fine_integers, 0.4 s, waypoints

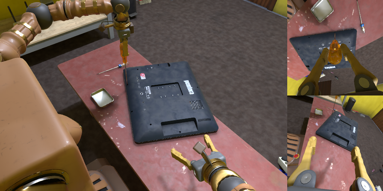R 434 -180 220, 27 84 -47, 96 -25 9, 100. L 524 336 248, 0 1 -100, 34 94 1, 31. Camera 111 -383 846, 39 55 -74, 81 -59 -1
43387,-17989,21994,-17753,-14542,-11549,10000,52414,33626,24786,5448,30925,85,3138

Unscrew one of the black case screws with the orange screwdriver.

43410,-17976,21968,-17750,-14550,-11532,10000,52209,33617,24399,-4102,31082,-23,2193
